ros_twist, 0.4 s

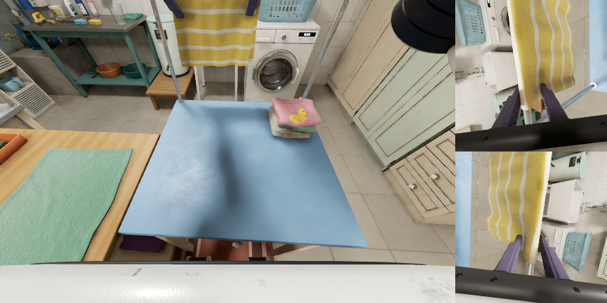R 783 -69 1146, 77 3 -64, 64 -6 77, 41. L 790 153 1139, 76 -10 -64, -64 0 -77, 42. Base. Head 0 52. Camera 145 0 1228, 61 0 -79, 0 -100 0

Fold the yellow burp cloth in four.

right_twist: {linear: {x: 0.003, y: -0.001, z: 0.003}, angular: {x: 0.00, y: 0.00, z: 0.00}}
right_gripper: {position: 0.037}
left_twist: {linear: {x: 0.009, y: -0.001, z: 0.015}, angular: {x: 0.00, y: 0.00, z: 0.00}}
left_gripper: {position: 0.037}
cmd_vel: {linear: {x: 0.000, y: 0.000}, angular: {z: 0.000}}
head: {pan: 0.00, tilt: 0.00}
